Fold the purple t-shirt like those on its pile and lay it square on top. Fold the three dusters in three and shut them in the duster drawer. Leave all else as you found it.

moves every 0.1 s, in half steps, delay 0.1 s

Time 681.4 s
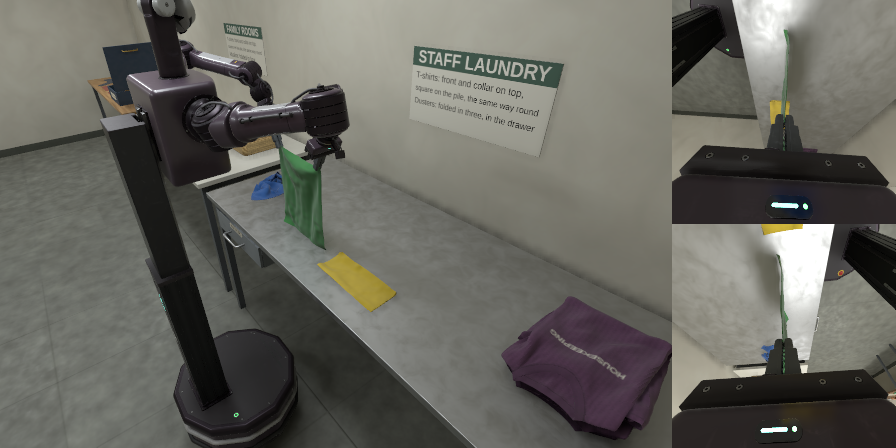C532 R476634553472588538420500440002e490558452 L439634603528589463580500560002e347554644

hold
hold
hold
hold
hold
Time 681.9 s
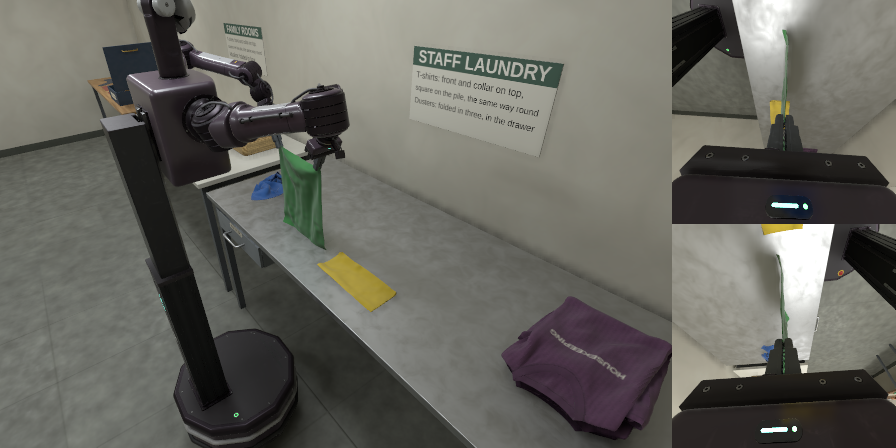C532 R476634553472588538420500440002e490558452 L439634603528589463580500560002e347554644

hold
hold
R477498480495500506500 L475498483495500506500
R455496464490500512500 L451498465491500511500
R444494457490502515500 L442496460490500512500
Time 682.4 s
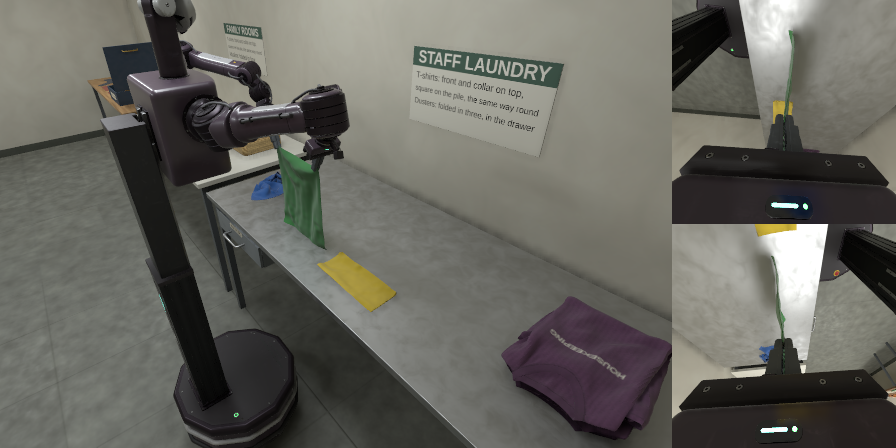C532 R473634550469588535420496440002e489558452 L435634601525588461580504560002e346554644

R446494456490502515500e492498485 L440496459488500514500
R447496457487500515500 L442496460487500515500
R449496458487500515500 L445496463487500515500
R450498460488500516500 L446498464488500514500e484504494
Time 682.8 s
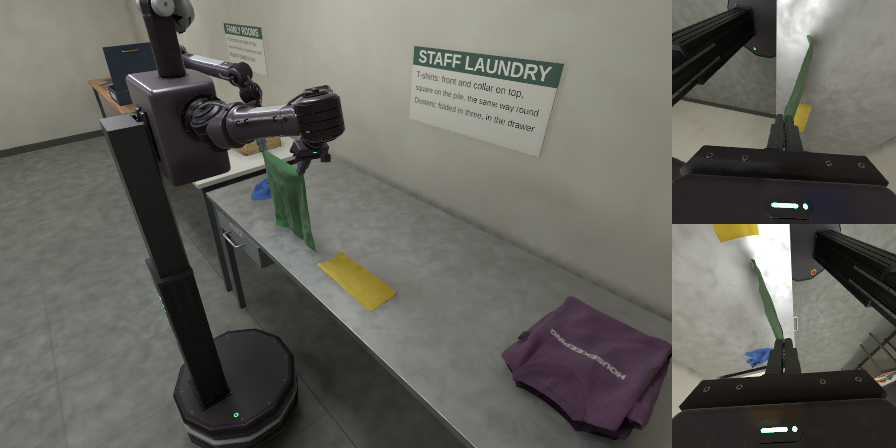C532 R462633541460587528421482442002e488559448 L422633593516587453579518559002e340556644

R450500460490500515500 L447500460488502514500
R447500457488498514500 L446500459490500515500
R447498457488498514500 L446500459490500515500e487520500
R447498460488500514500 L447498460487500515500e489524498
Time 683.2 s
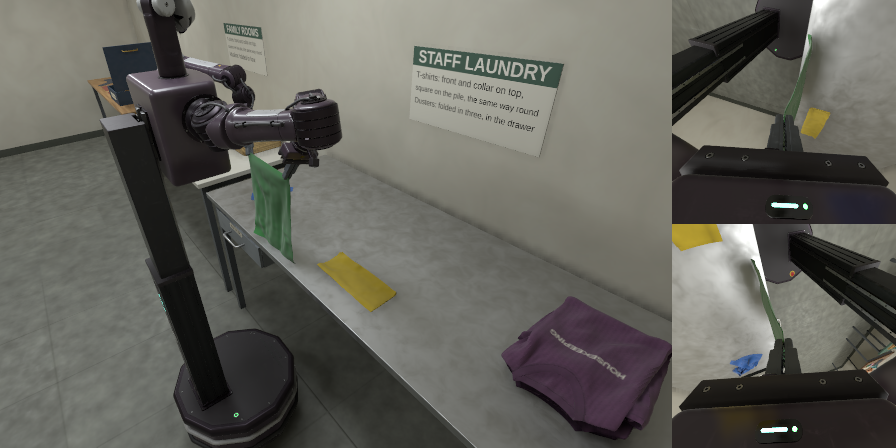C532 R450633533450584521424469443002e486561444 L411633584507584446576531557002e335558643

R447500460487500515500 L449500461487500515500e490516497
R449500458488500516500 L449500461490502515500
R453504462490500515500 L452504464491502513500
R470528477 L468526475494500510500
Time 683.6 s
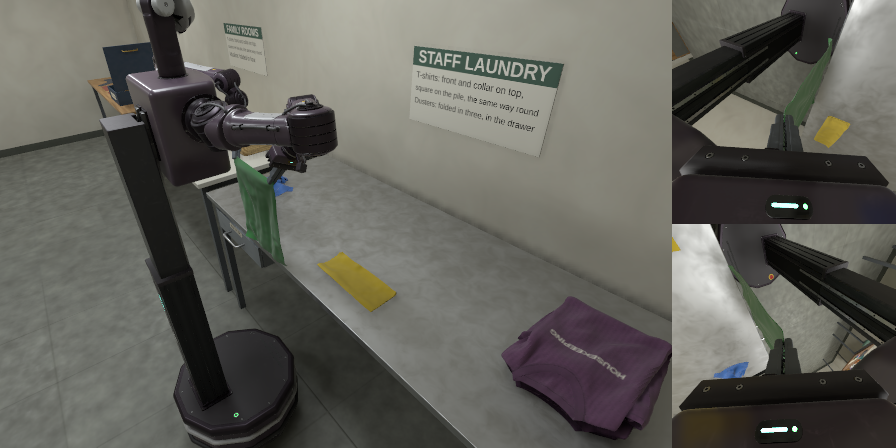C532 R438634524440578514428454447002e484564439 L399634575496579438572545553002e331563642

R489554491 L488552492
R500566500 L500566500
R505564504e516506524 L503566503
R516546512 L515546513501500498500
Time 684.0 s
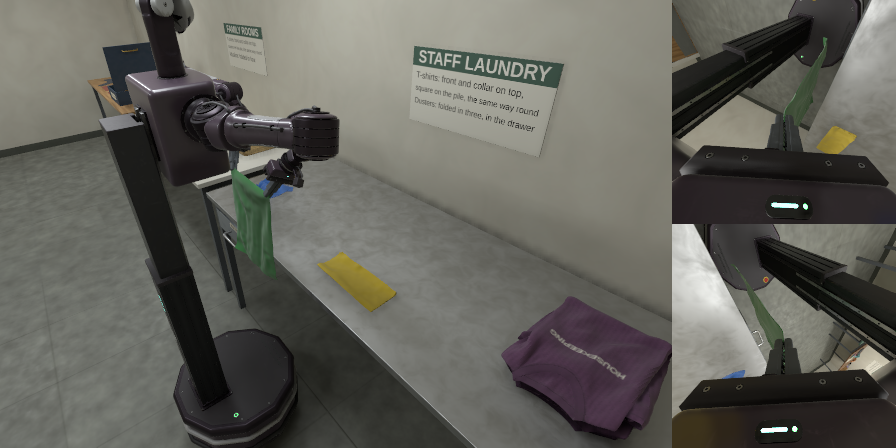C532 R437645523438578513429453447002e486567442 L398645574494578437571547552002e334565644

R530526520503500497500 L529526522501500496500
R536518526 L535518527504500495500
R538518530501500496500 L538518530
R538518530501500496500 L538518530503500497500
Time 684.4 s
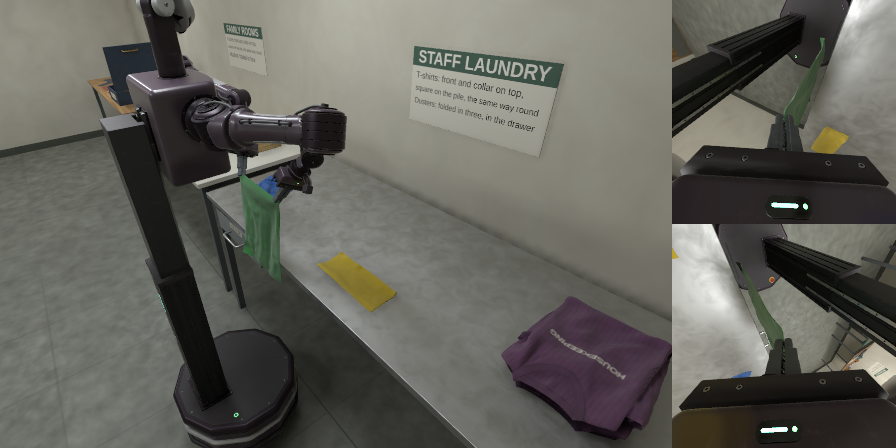C532 R444652528440578514429454447002e489567448 L404652579496579439572545553002e341566645

R539518528503500497500 L538518530
R537518527503500497500 L536518528503500497500
R536520526503500497500 L537520527503500497500
R536526528504500495500e513496537 L536524528504498495500
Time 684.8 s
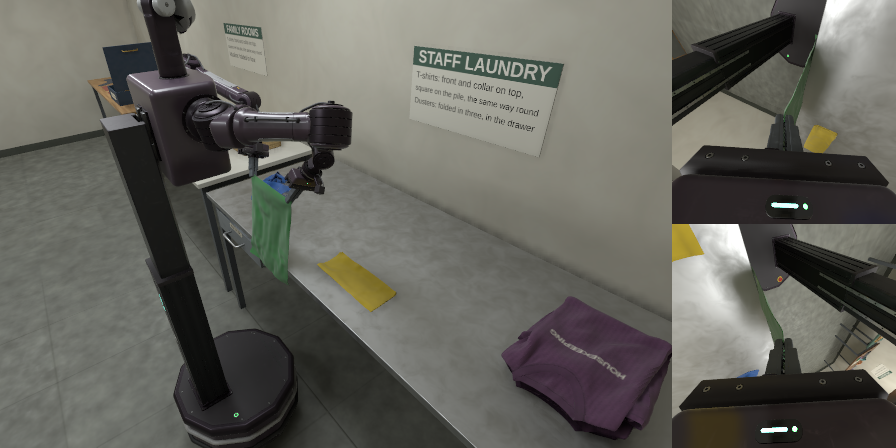C532 R453656535441580515428457446002e492567455 L413656586497580440573543553002e348566646

R536532528504500495500 L536532528504498495500
R537534527502502494500 L536536528504500495500
R536536526502502494500 L536536528504500495500
R536536528505500494500 L536534528505500494500
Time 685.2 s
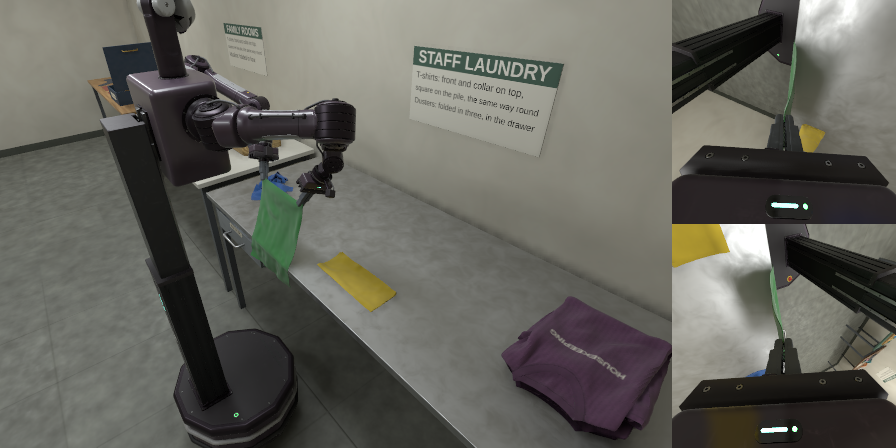C532 R461663541444581517426460446002e494567462 L422664592500581441574539555002e356568647

R537536527505500494500 L535534527505500494500
R536534526504500495500 L535536527504500495500
R535534527504500495500 L537536527504500495500
R535536527504500493500 L535536527505500494500
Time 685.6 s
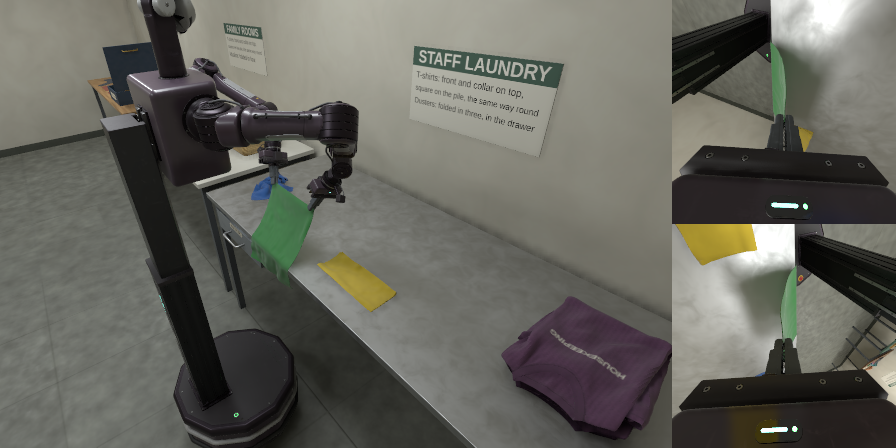C532 R470672547446582519425464444002e496571470 L430672599503582443575535555002e364571646

R535538527505500491500 L535536527507500492500e538510493
R534538524507500492500 L533538526507498492500
R534538524507502492500 L533538526507498492500
R533538526505502491500 L533538526505500491500
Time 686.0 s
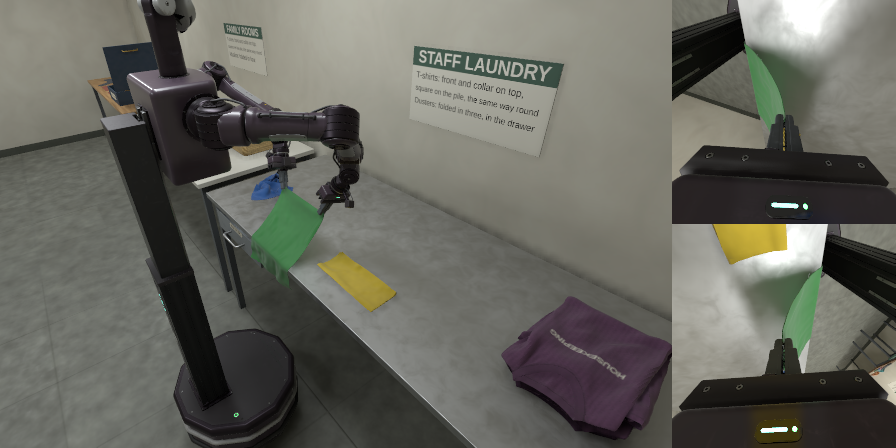C532 R478680553451584522424470443002e497574477 L438680605507584447577529557002e371574645

R535538527505500491500 L535536527505500491500
R535538527507500492500 L535536527507500492500
R535536527508500491500 L535538527508500491500
R537536527508500488500e496520536 L537536527509500489500
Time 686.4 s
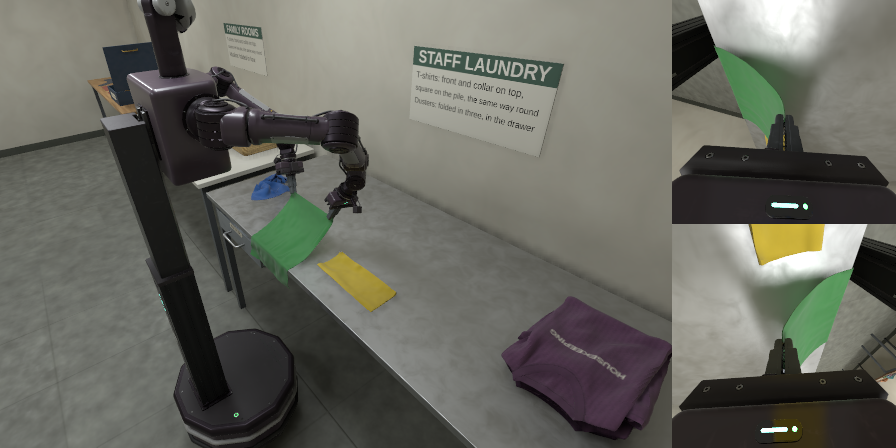C532 R486689559456586526422477442002e497579483 L447689611512586450579522558002e377579643

R541534530509500487500e494518537 L541534530509500489500
R542532531509500487500 L541534532510498488500
R542532531510500488500 L541532532510498488500
R542534531510502488500 L541532532510500488500
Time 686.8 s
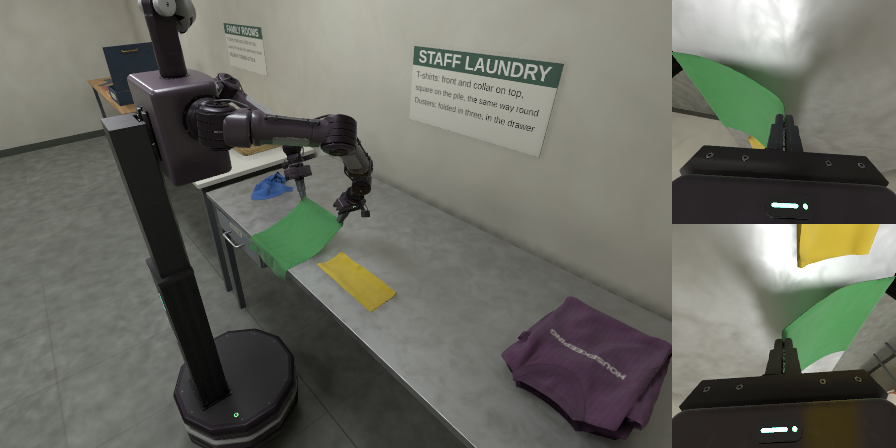C532 R495697566463588531421488440002e496584490 L456697618520588456580512559002e383584640

R538532530509502487500 L539530531509500487500
R523518517 L524518518
R506504505503500497500 L506504505503500497500
L497498497
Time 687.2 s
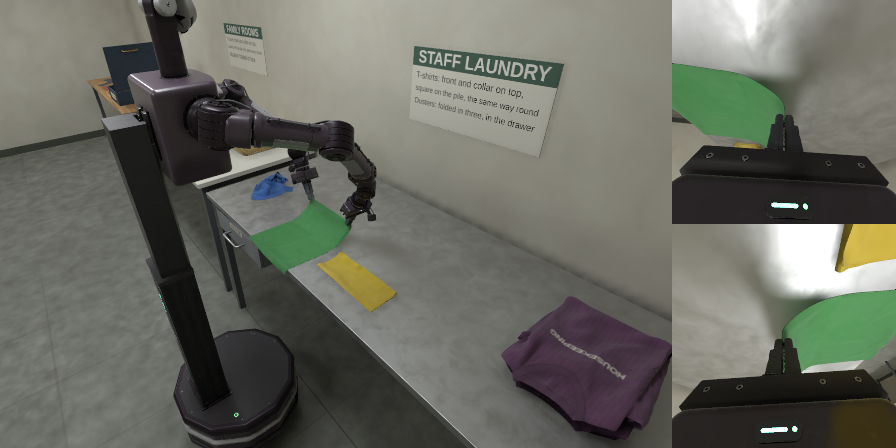C532 R502703571469588535420496441002e494589495 L463703623526588459580504559002e387590637

hold
hold
hold
L499500502
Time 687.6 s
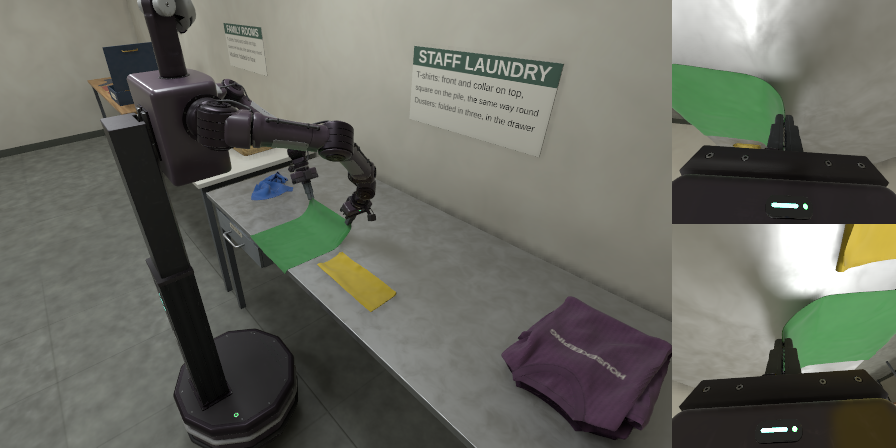C532 R502702571470588536420496441002e494589495 L463702623526588460580503559002e387590637

hold
R498498499 L498498499
hold
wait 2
R485496490502500494500 L488496492505500497500e493492505
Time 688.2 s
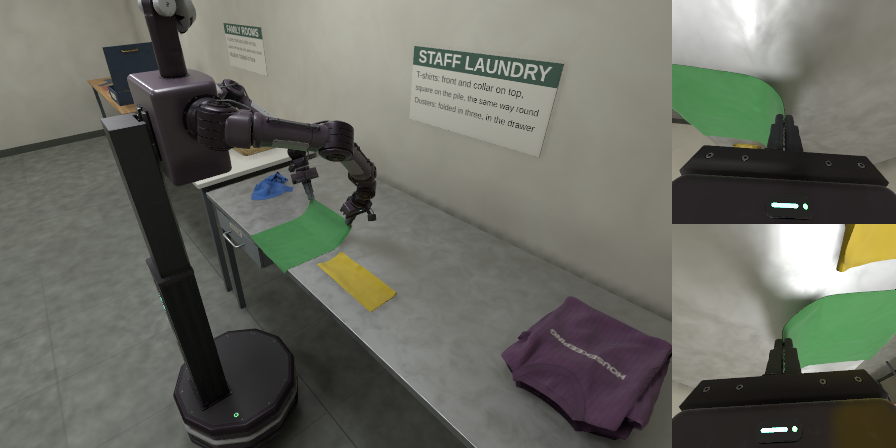C532 R502703572469588536420496441002e494589495 L463703623526588460580504559002e387590637

R474494481505500488500 L476494485509498492500e474484515
R469492478508500488500 L470492480512498489500e466490518
R467492477508500488500 L473490479512500489500e461498514
R467492477508500488500 L474492481511500491500e461506511
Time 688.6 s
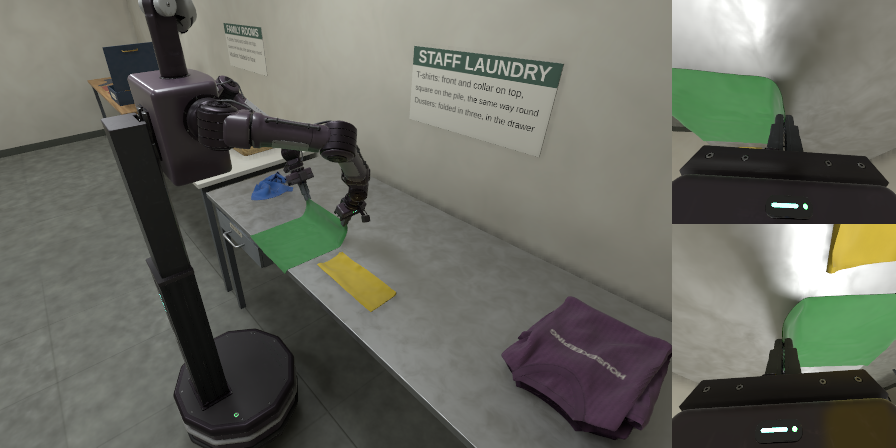C532 R497702568476589539420505441002e495587488 L459702620531589466580495560002e382587640

R471492478506500487500e501504459 L474492481511500491500
R471494478506500487500 L474494481511500491500
R470496477508500488500 L476494482511500491500
R470500480508500488500 L475500483509500489500
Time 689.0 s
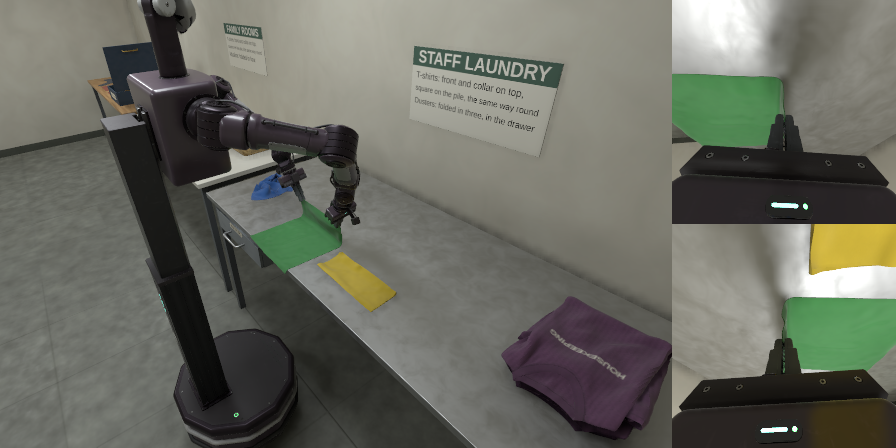C532 R491700564485589544421515441002e495587478 L453700616537589473579484559002e373587643

R472506481509500487500 L475506483509500487500
R472510481512500486500e493520468 L475510483510500485500e465518501
R472510481512500486500e490526462 L475510483512500486500e462526499
R473510479512500486500e489524470 L475510483512500486500
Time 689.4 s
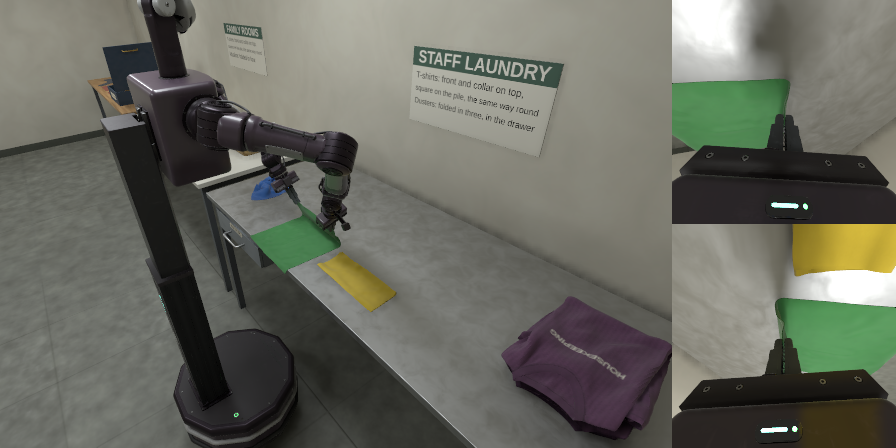C532 R485702560494587550423527443002e494589471 L448702613546586480577472557002e365588644

R474510481512500486500e491516477 L476508482510500485500
R473510479510500488500e491516479 L476510482509500487500
R473510482509500487500e487524475 L476510485509500487500
R473514482509500487500e482532474 L476516485510500488500e475526492
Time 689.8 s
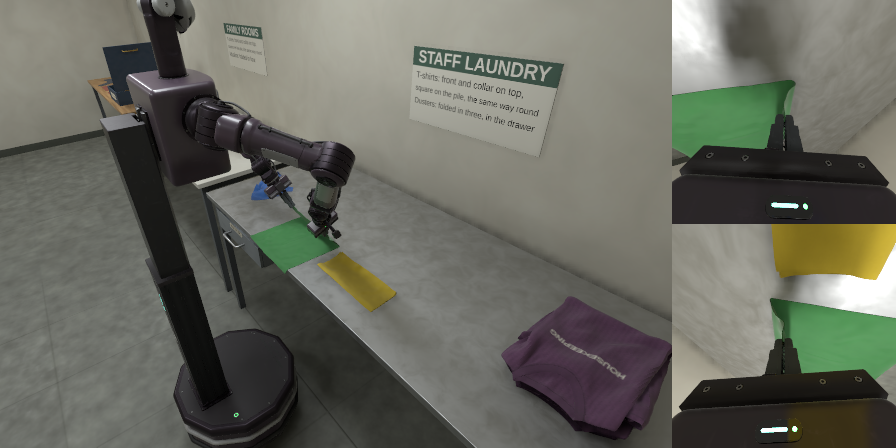C532 R479704556502583556426539445002e492593464 L443704609555583486574460555002e358592644

R476518482510500488500 L479518485510500488500e475534489
R477520483510500488500 L479520485508500488500e482530490
R477522483509500489500 L481520486508500488500
R477522483509500489500e484532491 L479522485509500489500
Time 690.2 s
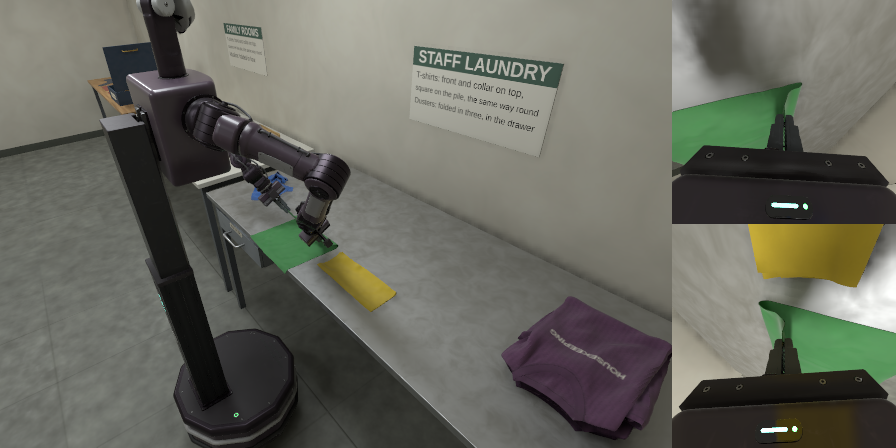C532 R474709552510578562430550448002e489599460 L438708606562578492570450552002e353598642

R477522483509500489500e478536486 L481522486509500489500e488530487
R479520485508500491500e481532491 L481520486506500490500e482532484
R481518486507500492500 L482520487506500490500
R482520487505500491500 L484520488507500492500
